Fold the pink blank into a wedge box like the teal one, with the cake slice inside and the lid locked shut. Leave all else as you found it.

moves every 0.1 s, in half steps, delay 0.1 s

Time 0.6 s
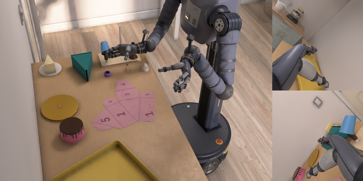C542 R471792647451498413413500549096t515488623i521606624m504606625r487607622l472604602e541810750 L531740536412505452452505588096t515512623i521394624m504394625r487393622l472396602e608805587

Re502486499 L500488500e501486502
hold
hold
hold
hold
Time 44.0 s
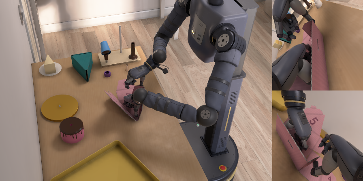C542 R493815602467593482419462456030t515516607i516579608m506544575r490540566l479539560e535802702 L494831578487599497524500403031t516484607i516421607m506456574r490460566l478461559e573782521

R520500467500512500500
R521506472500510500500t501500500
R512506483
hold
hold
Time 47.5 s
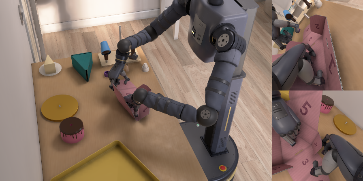C542 R479818609525596487424512436031t516516607i516579608m506544575r490540566l479539560e518792700 L494831578487599497524500403031t516484607i516421607m506456574r490460566l479461559e573782521

R522498476495534506500
R516498471495534506500
R510498467496532505500i500499499
R504498462498524504500
R497500460498516504500
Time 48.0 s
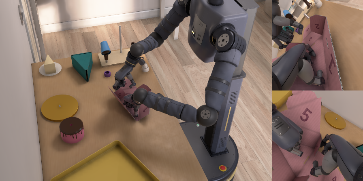C542 R484817601514596477407505463030t516516607i516578607m506544575r490540566l479539560e526799693 L494831578487599497524500403031t516484607i516421607m506456574r490460566l479461559e573782521

R493504460500508503500e483492468
R491506464e470482480
R491504482e480486490 Li499490504
hold
Ri499501501 Li499490505
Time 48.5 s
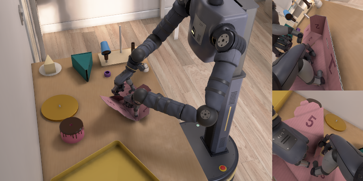C542 R482817593511597476405503468030t516516607i516577607m506544575r490540566l479539560e523797686 L494832578487599497524500403031t516484607i516421607m506456574r490460566l479461559e573782521

R497502500
hold
hold
hold
R495488514
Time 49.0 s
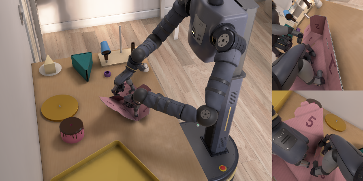C542 R482817593511597476405503468030t516516607i516578608m506544575r490540566l479539560e523797686 L494831578487599497524500403030t516484607i516422608m506456574r490460566l479461559e573782521

R490472527
R487462540500494500500
R486464548501488502500
R487476550502478506500i500500499 Li498490504
R490492547500470507500
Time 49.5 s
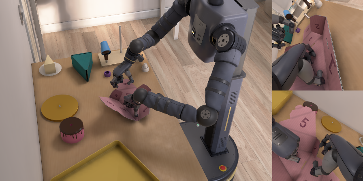C542 R480809603511597477408502461030t516516607i516579608m506544575r490540566l479539560e520795693 L494831578487599497524500403030t516484607i516422608m506456574r490460566l479461559e573782521

R493502540500468507500
R495508536503466508500
R495510536503466508500
R495508536500466507500
R495508536500466507500
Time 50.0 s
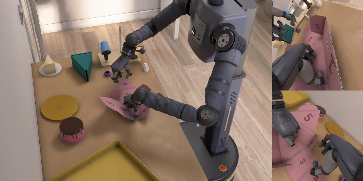C542 R479810614510598483425496434030t516516607i516578607m506544575r490540566l479539560e519790709 L494831578487599497524500403030t516484607i516421608m506456574r490460566l479461559e573782521

R495510536500466507500
R494512535502466509500
R494512535502466509500
R494514535502466506500
R494518535500468507500
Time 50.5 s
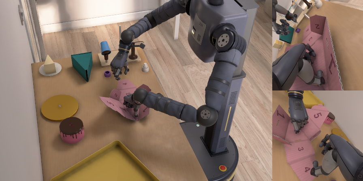C542 R479812624506599487450492414030t516516607i516578607m506544575r490540566l479539560e519783721 L494831578487599497524500403030t516484607i516422608m506456574r490460566l479461559e573782521

R494522532502468509500 Li499490503
R494530532502466509500
R492538529502466509500
R492546526502466506500
R492548523502470506500
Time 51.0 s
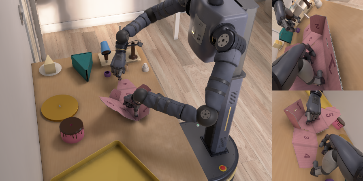C542 R478820633502599490481491402030t516516607i516578607m506544575r490540566l479539560e520779729 L494832578487599497524500403031t516484607i516421607m506456574r490460566l479461559e573782521

R493544518500474507500 Lt499501500
R496536511501484504500
R498528504501492502500
R498524501 Li499490504
R497522500
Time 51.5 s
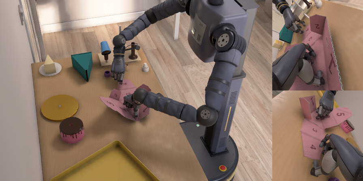C542 R477830636500600491498491400030t516516607i516578607m506544575r490540566l479539560e520780728 L494832578487599497524500403031t515485607i516421607m506456574r490460566l479461559e573782521

R497514500
hold
hold
R500506493 Lt501500500
R502504489
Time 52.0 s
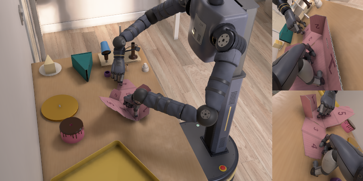C542 R477831636499600492498492400030t516516607i516578607m506544575r490540566l479539560e521780728 L494832578487599497524500403031t515485607i516421607m506456574r490460566l479461559e573782521

R502504486 Li499490505
R502504486t501499500
R501504492
Rt501500500
hold
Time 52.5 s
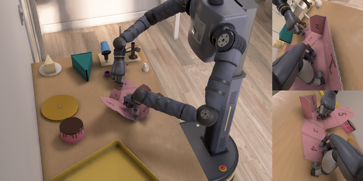C542 R477831634499600492498492400032t515514607i516578607m506544575r490540566l479539560e520781726 L494831578487599497524500403031t516485607i516422608m506456574r490460566l479461559e573782521

R501504494t501501500 Li498490504
R501502494
R499498496495500496500
R500492497486500495500t502502500
R499486498478502494500t502502499 Li498489504
R500480497472502493500
R500476497470500493500
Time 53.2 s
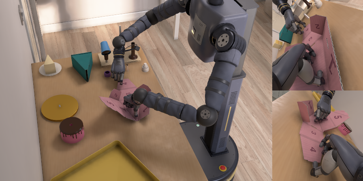C542 R477829633502598480497480402032t515514608i516578607m506544575r490540566l479539560e522781728 L494831578487599497524500403031t516485607i516422608m506456574r490460566l479461559e573782521

R501474492474500492500t502503498
R502472489480500493500
R504468482484500495500
R506466475488500497500e497498500
R509470466492500496500
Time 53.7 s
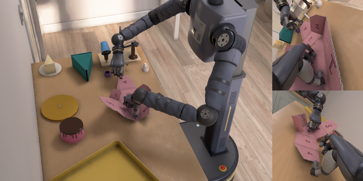C542 R478820632507592461496462408031t516515607i516578607m506544575r490540566l479539560e526783730 L494831578487599497524500403031t516485607i516422608m506456574r490460566l479461559e573782521

R512474459495500496500 Li498488504
R517480450493500498500
R520486443490500497500
R520490440490500497500
R512478446490502497500t500498501
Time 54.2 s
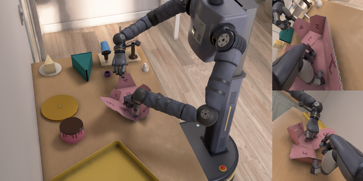C542 R482813620508589456496456410028t517518606i516578607m506544575r490540566l479539560e523783727 L494831578487599497524500403031t516485607i516421607m506456574r490460566l479461559e573782521

R511472452489500496500
R511474454488500497500t500498500 L500518503
R510480450490502497500t500499500
R510484447493500498500t500499500
R510490450494500499500t499499500
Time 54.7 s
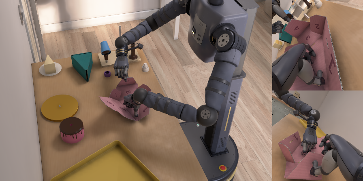C542 R485806606510585448494448415030t517516607i516578607m506544575r490540566l479539560e521787719 L494831578487599497524500403031t516485607i516421607m506456574r490460566l479461559e573782521

R509494456
R504498472
Li499490504
hold
hold
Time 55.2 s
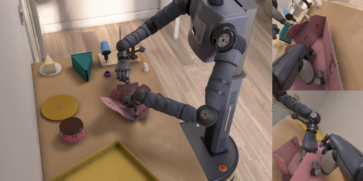C542 R487804598510584447494447415031t516515607i516578607m506544575r490540566l479539560e519788712 L494831578487599497524500403031t516485607i516421607m506456574r490460566l479461559e573782521

R497502500 L500518500
R497500502
R493494518 Li498490504
R486488535
R484484549500498500500
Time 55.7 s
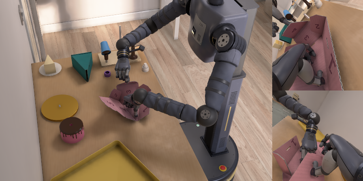C542 R486803601510584447494447415031t516515607i516578607m506544575r490540566l479539560e519788714 L494831578487599497524500403031t516485607i516421608m506456574r490460566l479461559e573782521

R485480556501496502500t500501500
R487474560502490503500
R490472563503484508500
R495476566506480511500
R500484567507476512500e497468540
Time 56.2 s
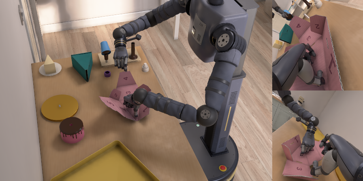C542 R484796618510585449504449414030t516516607i516578607m506544575r490540566l479539560e520782724 L494831578487599497524500403031t516485607i516421607m506456574r490460566l479461559e573782521

R503496560506478511500
R502502546503484508500
R501504524502490503500
R498504507
R496502501
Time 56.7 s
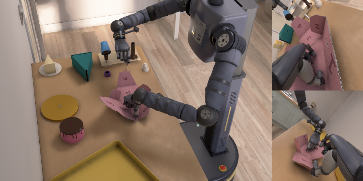C542 R486795630511588454521453414030t516516607i516578607m506544575r490540566l479539560e521777732 L494831578487599497524500403031t516485607i516421607m506456574r490460566l479461559e573782521

Li499491504
Ri500500501
Rt501498504i500503506m500500504
Rt502491512i501511514m499501520r500498512l501499504
Rt501482515i502521515m498522541r498509538l501500525
Rt497478511i504522509m498555543r497540553l497524545
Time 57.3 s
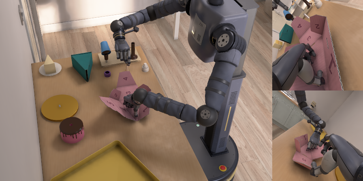C542 R486795630511588454521453414041t517510616i516588619m505543589r490538575l479538563e521777732 L494831578487599497524500403031t516485607i516421607m506456574r490460566l479461559e573782521

Rt499483504i505513503m499553527r496564539l491558538 Li498491504
Rt499490500i503504500m500537508r499548516l493558516
Rm500517500r501524500l496539496
Rr501512498l500515494
Rm500503499l500506497
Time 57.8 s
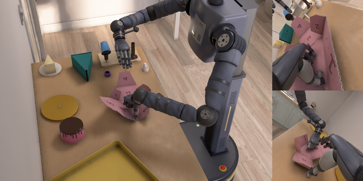C542 R486795630511588454521453414096t515488623i521606624m504605626r487600623l471600604e521777732 L494831578487599497524500403031t516485607i516421607m506456574r490460566l479461559e573782521

Rr500505499l500503498e492482509
Re484464519
Re482458519 Li499492504
Rl501500500e483460518
Re484462515
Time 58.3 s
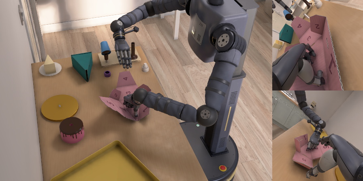C542 R486795630511588454521453414096t515488623i521606624m504606625r487607622l471605602e518771735 L494831578487599497524500403031t516485607i516421607m506456574r490460566l479461559e573782521

R497502500
hold
hold
R496518498t500505501i500499500m500498500r500498500l500499501
R498534497t500514501i500490501m500489500r500490500l500493504e502506496
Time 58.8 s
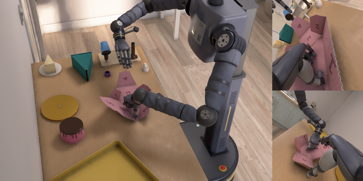C542 R486795630511588454521453414096t515488623i521606624m504606625r487607622l472604602e516766737 L494831578487599497524500403031t516485607i516421608m506456574r490460566l479461559e573782521

R498540497t500515501i500487501m500487500r500489500l500492504
R496538498t500513500i500487500m500488500r500489500l500491504
R499540498t500512500i500488500m500488500r500489500l500492503
R498538497t500513500i500488500m500488500r500489500l500491503
R498538497t500506500i500488500m500488500r500489500l500490502
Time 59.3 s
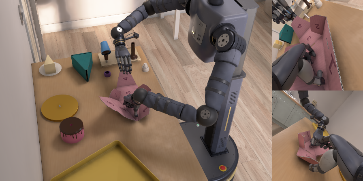C542 R486806629511588454521453414062t515509624i521586625m504587625r487589622l472592608e517769735 L494831578487599497524500403031t516485607i516421608m506456574r490460566l479461559e573782521

R498536494t500504500i500495500m500495500r500490500 Li498491503
R498532491t500503500i500496500m500495500r500495500l500496500
R500526490r500496500l500496500
R500522490i500497500m500499500l500496500
R502520489t501513498i500492499m500496499 Li498492504
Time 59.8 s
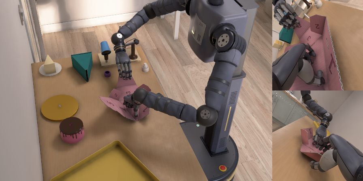C542 R486814627511588454521453414045t515517624i521577625m504577625r487578622l472581610e518774732 L494832578487599497524500403031t516484607i516421607m506456574r490460566l479461559e573782521

R500520487t500504500i500498500m500499500 Lt499500500
R500522487t499497500i500503500
R500522487t499493501
R502520489
R498512494
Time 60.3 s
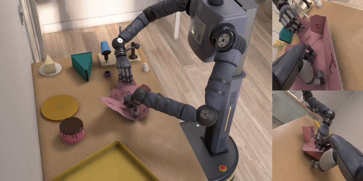C542 R487819624511588454521453414043t515518624i521576625m504576625r488577622l472579610e518777729 L494832578487599497524500403031t515484607i516421607m506456574r490460566l479461559e573782521

hold
hold
R497500500
Rt501509500i500493500m500493500r500494500l500494500
Rt502518500i502493501m499493502r498493502l499488500
Rt502518500i502493501m499493502r498493502l499488500
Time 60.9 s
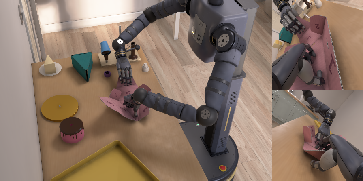C542 R487820623511588454521453414035t515522625i521573625m504572625r487574622l472575610e518778728 L494832578487599497524500403031t515484607i516421607m506456574r490460566l479461559e573782521

Rt502517498i501493500m500493501r499492501l499490500
Ri500492500m500492500r501490499l500491500
Ri499492499m500491499r501490498l501492500
Rt500504500i499491499m500490499r501490498
Rt499505500i499490498m501493499r501494499
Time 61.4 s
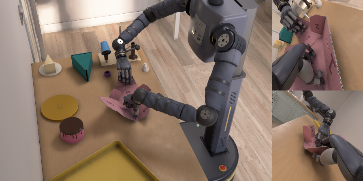C542 R487820623511588454521453414004t518542623i522561625m503560626r487560622l471559610e518778729 L494832578487599497524500403031t515484607i516421607m506456574r490460566l479461559e573782521

Rt499506499i499490498
Rt498507497i499491497m501495497r501497499 Li498492505
Rt498507496i499488495m500494496r501496499
Rt498506496i499486494m500493496r501496498
Rt498509495i499487494m500494496 L502518499
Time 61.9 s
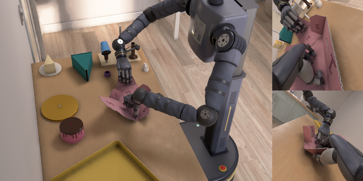C542 R487820623511588454521453414000t516541624i521553624m504554625r488554622l472558610e518778728 L494831578487599497524500403031t515484607i516422608m506456574r490460566l479461559e573782521

Rt498512495i499487494m500495498
R497494500t498516494i499487493m500497499r499501500
R498480494
R499468486 L500518500i498492504
R501464482503500500500e480480497 Lt501500500
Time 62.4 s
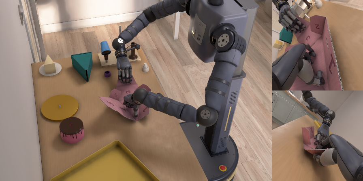C542 R488816621511588454521453414000t515540623i520552623m504553624r487554621l472558610e517777728 L494831579487599497524500403031t515484607i516421608m506456574r490460566l479461559e573782521

R502466476508500501500 L502520499i499492503
R504468472515500504500 Li499493503
R506470468519500506500
R506474465522500506500t498506499i500496499m501503502r500501501
R508474464519500506500t499509498i500494498m501504502 Li499494503
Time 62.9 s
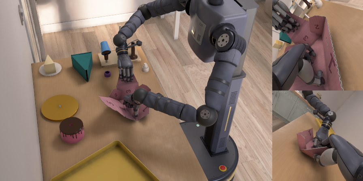C542 R489809615508594466522465409000t515540624i520552623m504553624r487554621l472558610e510771725 L494831579487599497524500403032t516484607i516420608m506456574r490460566l479461559e573782521

R508476464512500503500t499512497i500492497m502505502
R507482462t500515496i500488495m500501501 Li499495503
R507486462t501517494i499487494m499498499
R506492468t501518493r501499499 Li499496504
R504496475
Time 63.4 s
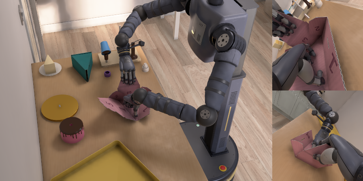C542 R492805605506596474522473406000t515541625i522553625m504556626r487555622l472558610e503768716 L493832579487599497524500403032t516484607i516420607m506456574r490460566l479461559e573782521

R502500483 Lt499500500
R500504493 L503518498i499496504
R499508498
R498514501t498503497i498494497m500498499r499499500l501498499
R497516502t499504495i498492496r499498500l502498499
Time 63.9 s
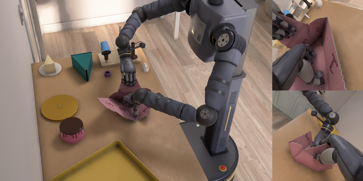C542 R492805602506596473522472407000t515542624i522553625m504555626r488556621l472558610e502769713 L493831579487599497524500403031t515484607i516421608m506456574r490460566l479461559e572782521

Rt499505494i498490495m501497499r499497500l502497498
Rt500509494i499487494r500499500l501499500 Li499496503
Rt501512496i500487494l499501501
Rt501513497m499501501r501501500l498503502
Li499497503
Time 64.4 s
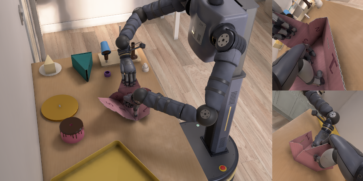C542 R492806602506596473522472407000t514540622i520551623m505553625r487554622l473556609e503770713 L493831579487599497524500403031t515484607i516421608m506456574r490460566l479461559e573782521

L503516498
L504500495
L504478489
L506456481498498497500t501500500
L506440468503494498500i501502498
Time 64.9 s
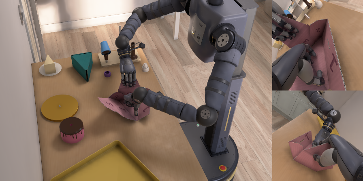C542 R492806602506596473522472407000t515541622i521552624m504554626r488555622l472558610e503769713 L494828577488599496524499403033t515484607i515418611m506456574r490460566l479461559e573781520

L506444465509484496500i501504497
L508458467515476494500
L506470471520470493500
L504476475521470492500
L502478476518470491500
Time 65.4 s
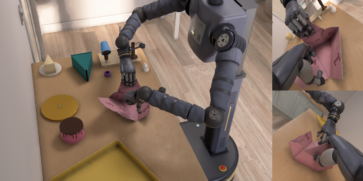C542 R492806602506596473522472407000t515541623i521552624m504554626r488555622l472558610e503769713 L496815569493600506544509410031t516484607i516422608m506456574r490460566l479461559e579776514

L503480478518470491500
L505480476520468493500
L505482476520468493500
L505484476520470493500
L505486476520470493500
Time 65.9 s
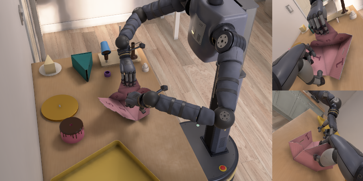C542 R492806602506596473522472407000t515541623i521552624m504554626r488555622l472558610e503769713 L498810563497597523569519430031t516484607i516422608m506456574r490460566l479461559e588774510

L504486479520470493500
L504490479520470493500
L504494479520470493500
L506494481520470493500
L506496481518470491500e532482489
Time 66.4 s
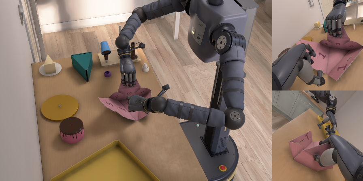C542 R492806602506596473522472407000t515541623i521552624m504554626r488555622l472558610e503769713 L499806558494592540587524457031t516484607i516422608m506456574r490460566l479461559e597772507

L506498481518470491500
L506502481520470493500
L507504482520470493500
L507506482520468493500
L505508484520468493500
